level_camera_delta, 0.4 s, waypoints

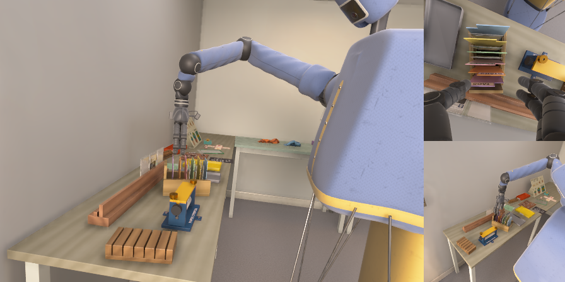R -126 220 1039, 1 100 -5, 16 -5 -99, 96, tips 0 -60 177, 15 58 178, -15 58 178. Camera 428, 2 17 99, 100 -9 0

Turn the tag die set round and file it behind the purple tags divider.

R473499500501433500501t500500500i500501500m500500500
